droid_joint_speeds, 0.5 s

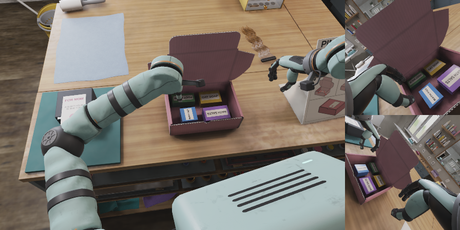R joints 102 91 -72 118 112 -76 58, 494 -247 1095, -1 0 -100, 95 31 -1, 30, tips 13 18 104, 18 61 105, 4 60 105. L joints 84 39 -50 99 92 -109 108, 554 24 1014, -9 -20 -98, -100 1 9, 38, tips 13 -14 105, 17 -64 105, 3 -65 106. Torso joints 212. Base. Camera 105 112 1606, 53 -8 -84, -13 -99 1

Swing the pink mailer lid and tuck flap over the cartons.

[0.39, -0.67, -0.08, -0.48, 0.05, -0.47, 0.64, 0.63, 0.000, 0.000, 0.000, 0.000, 0.000, 0.000, 0.000, 0.000, 0.000, -0.03, 0.17, 0.24, -0.02, 0.21, 0.15, -0.11, 0.68, 0.000, -0.004, 0.000, 0.002, 0.005, -0.001, 0.000, 0.004, 0.000, 0.000, 0.000, 0.000, 0.000]
